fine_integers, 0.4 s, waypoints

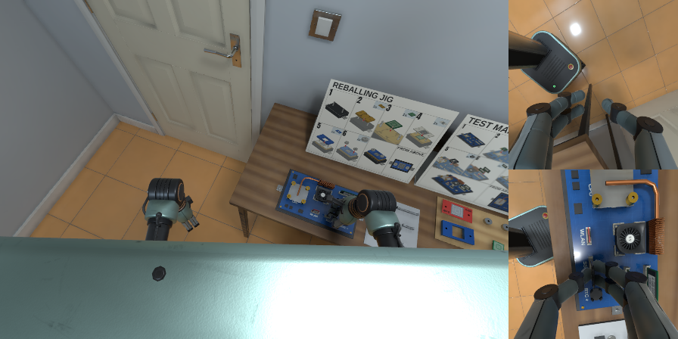R 337 -269 64, 14 14 -98, 93 -37 8, 0, tips 0 -9 144, 12 7 146, -12 6 146. L 306 231 82, -3 3 -100, 77 64 -1, 24, tips 0 21 145, 12 -20 147, -12 -20 146. Base. Camera 113 2 872, 44 1 -90, 3 -100 0
33735,-26854,6400,-25536,-17434,-2980,0,0,-884,14424,1151,656,14621,-1152,604,14616,30634,23137,8180,-13087,-28109,-147,2382,0,2088,14519,1151,-1980,14664,-1151,-2026,14648,0,0,0

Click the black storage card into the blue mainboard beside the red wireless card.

33678,-26953,6033,-25542,-17437,-2956,0,0,292,13874,1151,-506,14053,-1152,-708,13927,30655,23109,8179,-13086,-28108,-162,2398,0,2098,14517,1151,-1999,14682,-1151,-1992,14658,0,-3,-3
